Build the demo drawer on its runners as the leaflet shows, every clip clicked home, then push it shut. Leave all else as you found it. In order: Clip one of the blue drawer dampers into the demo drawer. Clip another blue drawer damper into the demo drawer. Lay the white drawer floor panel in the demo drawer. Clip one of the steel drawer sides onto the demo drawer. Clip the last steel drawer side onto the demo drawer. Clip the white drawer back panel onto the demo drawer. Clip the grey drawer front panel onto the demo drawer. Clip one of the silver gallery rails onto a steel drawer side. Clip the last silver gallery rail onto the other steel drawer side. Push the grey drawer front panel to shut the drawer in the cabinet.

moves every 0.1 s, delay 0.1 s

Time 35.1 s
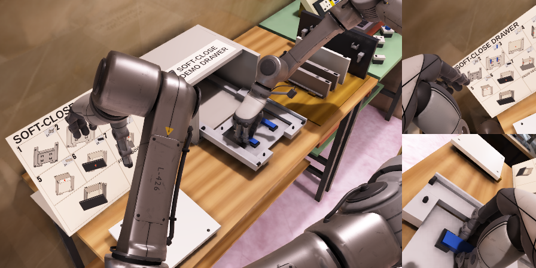C545 R538733477499600499430499429013t516534634i526562635m507563635r489547560e622633514 L459636380500600500574500433104t509510633i525388635m507387635r489387631e484639293

Rt501519494
R501500501t501519494
Rt501519494
Rt500519494
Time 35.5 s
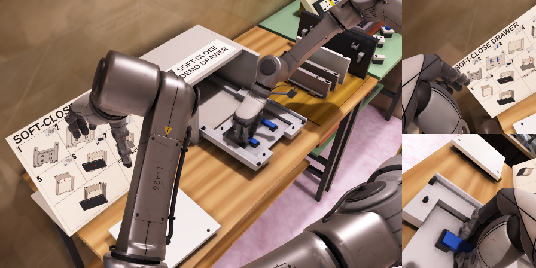C545 R539733477499600499430499429013t516534634i525562635m507563635r489547560e622633514 L459636380500600500574500433104t509510633i525388635m507387635r489387631e484639293

Rt500517495i499493497m499491496
Rt500508498i499497499m499496498
R500499501t500499500i499500500m500501500
Ri500501500
hold
R501499501t500499500i500501500m500501500
Rt500498500i500502500m500502500
Rt499495500i500506500m500507500r500499502
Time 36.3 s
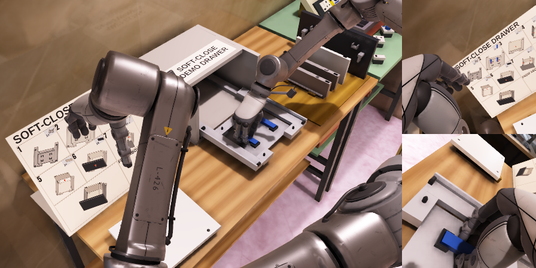C545 R538733477499600499430499429017t515532634i526564635m507565635r489547560e622633514 L458636380500600500574500433104t509510633i525388635m507387635r489387631e484639293

Rt500500499i500503500m500503500r500498505 Lt500499500i500501500m500501500r500501500
R501493500t500498500i500505500m499505500 L502505499501504500500t501496501i500504501m500504500r500504500e503502494
R501484499t499496500i500506500m499506500r500499505 L502514499501509501500t501493500i500507500m500508500r500507500e508502484
R499475495t499492500i500509500m500509500r500499505 L502528498502518502500t501491500i500509500m500510500r500510500e513514478
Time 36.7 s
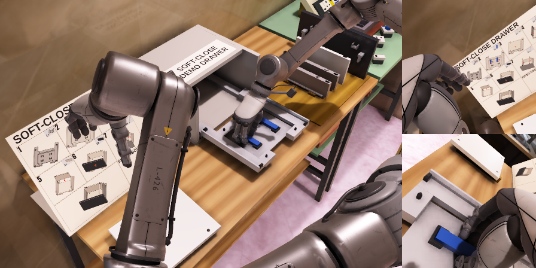C545 R538732477499600499430499429024t515529634i526569635m507570635r489545564e622632514 L458637380500600500573500432103t509508633i525390635m506389635r489388631e485639292

R495469490499500501500t498490500i500510500m500509500r500499505 L503540498504526502500t502490500i500510500m500510500r500510500e515533482
R487474478t498489500i500511500m500510500 L503551498505531501500t502490500i500509500m500510500r500510500
R479483467498501502500t498489500i500511500m500510500r500499502 L502556498505534501500t501495500i500505500m500505500r500505500
R473493458497501503500t498489500i500511500m500511500 L501558499505535502500t501496500i500504500m500504500r500504500
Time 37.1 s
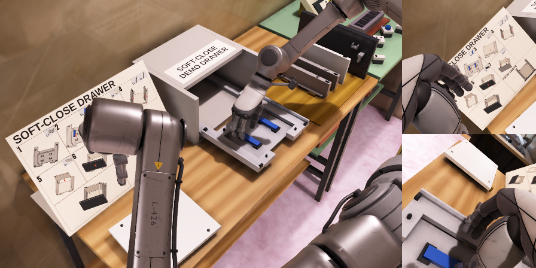C545 R535721471498600498430497429051t513516634i526583635m507584635r489544570e618623513 L459655380499600506542506409075t511494634i525404636m506403635r489403631e493655282

R472498456496501503500i500508500m500508500 L501557499505535502500t500495500
R472500455497500504500t499497500 L503557499505536501500t500499500i501500500m500501500r500501500e511537508
R472500455497500504500i500502500 L504556498505536500500i500501500m500501500r500501500e506533515
R472501454497501504500 L504557498505536499500t500501500
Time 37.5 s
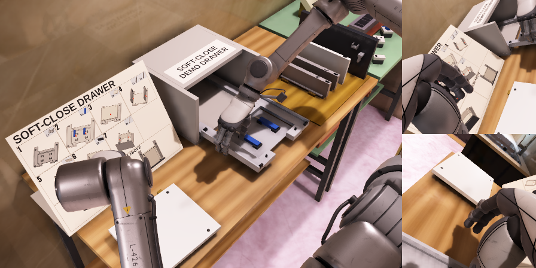C545 R524720456495600494429492430069t512508634i526593635m507593635r489543571e608625509 L459676380502599512499512401069t512491634i525406636m506406635r489405631e497667282

R472501454497501504500 L503557499505536499500
R472500455497501504500 L502556499505535499500
R472500455497501504500 L503556499504533499500
R473500455497501504500 L503552500503527499500
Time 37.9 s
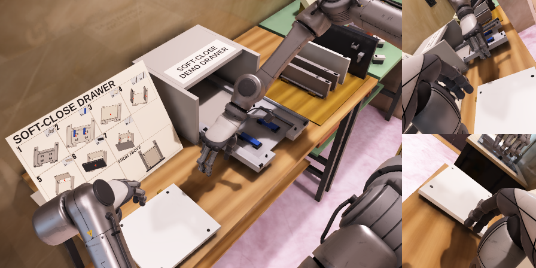C545 R511721437490599490429486431069t512508634i526593635m507593635r489543571e594629501 L460700379511598517452520415069t512492634i525407636m506406635r489406631e498678291

R473500455496501504500 L503547500502518500500
R474500457497500504500 L502538500501510500500
R476500460497501504500 L502528499
R483503471 L501515500499501501500
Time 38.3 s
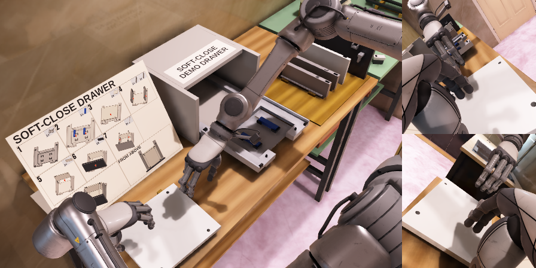C545 R500721418486598486429480433069t512508634i526593635m507593635r489543571e582634491 L461720379518597517430524433069t512492634i525407636m506406635r489406631e497684300

R491509484499500502500 L502506500
R498508495
hold
hold
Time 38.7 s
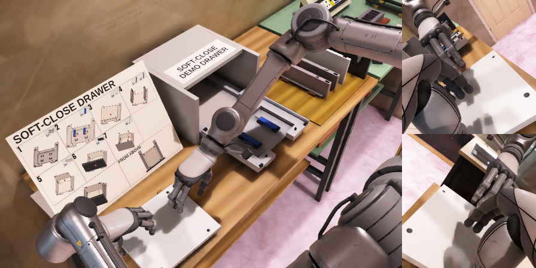C545 R494724410483597484429477433069t512508634i526594635m507593635r489543571e577640486 L461725379517597516429524434069t512492634i525407636m506406635r489406631e498685301

hold
R501500500
hold
hold
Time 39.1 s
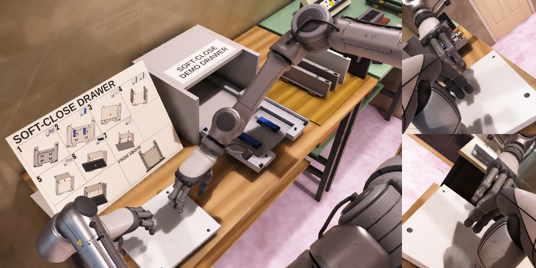C545 R494724410483597484429477433069t512508634i526594635m507593635r489543571e577640486 L461724379517597516429523433069t512492634i525407636m506406635r489406631e498685301

L502497500
L503497500
hold
hold
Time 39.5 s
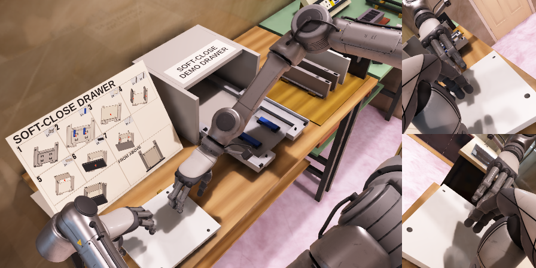C545 R494724410483597484429477433069t512508634i526594635m507593635r489543571e577640486 L461724379517597516429523433069t512492634i525407636m506406635r489406631e498685301

hold
R502505500 L501505501
R502512501 L502512502
R502518500 L503517502
R501518500 L503518501
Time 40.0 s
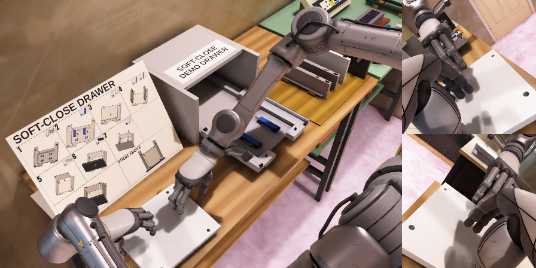C545 R494727410483597484429477433069t512508634i526594635m507593635r489543571e578643486 L462726380517597516429523433069t512492634i525407636m506406635r489406631e498686301

R500514498 L504514502
R498508497 L505508503
R496503496 L505502504
R495500495 L507500505
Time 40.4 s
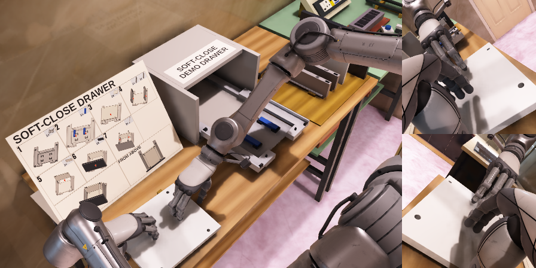C545 R493733409483597484429477433069t512508634i526594635m507593635r489543571e577649483 L463733381517597516429523433069t512492634i525407636m506406635r489406631e500689303

R493498493 L509499508
R493498491t500501500 L511499509
R495499493t501505500 L509499507
Rt502511500 Lt501491501
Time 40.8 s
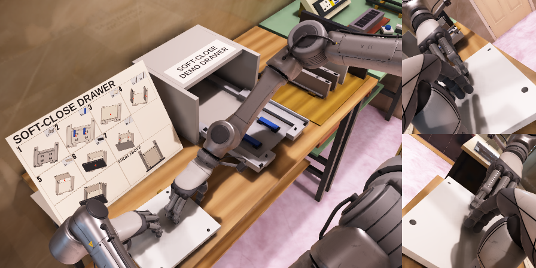C545 R491733407484597484429477433078t510500633i526594635m507593635r489543571e575649481 L465733383517597515429523433077t510499633i525407636m506406635r489406631e500690303

Rt502514500 Lt502487501
R499499497499500501500t503516500 Lt502484501
R499499497t503517500 L504500503t503482501
R499498497t503518500 L505499503t503480500
R499492497t503520500 L505493503t504478500
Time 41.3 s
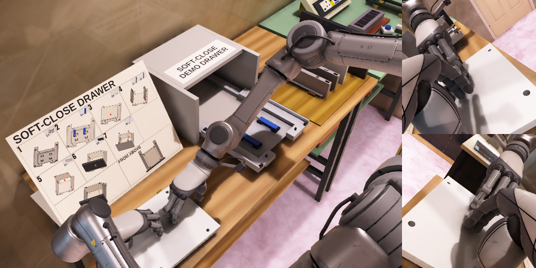C545 R490733407484597485429478433078t510500633i526594635m507593635r489543571e575649480 L465733383516598515429522433080t510502633i525407636m506406635r489406631e500690303

R500485497t504521500 L505486504t504476500
R500476498t504523499 L506477505t504475499
R502470499t504525499 L508471506t505473499
R505469503t504526499 L511470510t505472498
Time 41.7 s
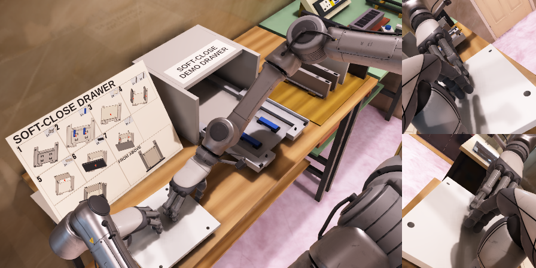C545 R491729407484597485429477433078t510500633i526594635m507593635r489543571e574644482 L465728383516598515429522433078t510501633i525407636m506406635r489406631e500688302

R509471509t505528498 L516473516t505471498
R515478519499499501500t505529498 L524480526t505470497
R522485527t505531498 L531486535501500498500t505470497
R528492533499498501500t505531497 L537493542t505469497
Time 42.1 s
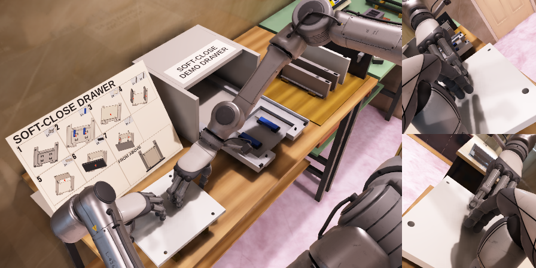C545 R495719412483597485429477433077t510501633i526594635m507593635r489543571e578634488 L469718387516598515429522433076t511498633i525407636m506406635r489406631e498686302

R530495536t506532497 L540496545502500499500t505469497
R531497537t506533497 L541498546502500499500t506468497
R531497537499498501500t506533497 L541498546t506467496
R531498537t506534496e542510525 L541499546502500498500t506466496
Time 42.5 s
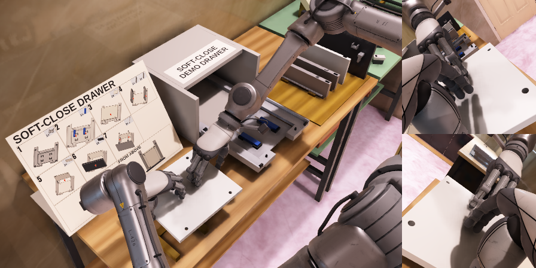C545 R507717429483597484430477433075t511502634i526594635m507593635r489543571e593633500 L481717403516598515430521431075t511498634i525407636m506406635r489406631e499690309

R531498537499498500500e542510522 L541498547t506466496
R531498537499498500500t506535496e542512519 L542498547502499499500t506465496
R530497537t506536496 L542498547
R531498537499498501500 L543498546t506464496
